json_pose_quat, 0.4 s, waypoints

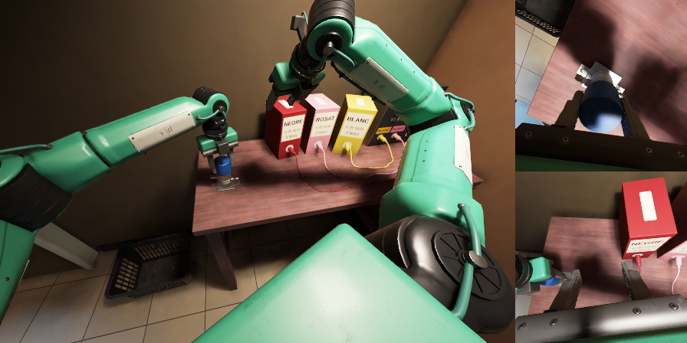R 481 -367 288, 59 -9 -80, -14 -99 1, 59. L 548 -193 93, -1 0 -100, -3 -100 0, 52. Head -34 43. Camera 123 -49 474, 60 -41 -69, -56 -83 0
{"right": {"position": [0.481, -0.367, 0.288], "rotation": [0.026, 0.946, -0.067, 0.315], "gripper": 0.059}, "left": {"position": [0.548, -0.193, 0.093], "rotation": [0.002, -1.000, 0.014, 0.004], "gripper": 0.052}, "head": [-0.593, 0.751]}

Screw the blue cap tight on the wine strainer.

{"right": {"position": [0.482, -0.367, 0.288]}, "left": {"rotation": [-0.001, -0.886, 0.464, 0.005], "gripper": 0.047}}
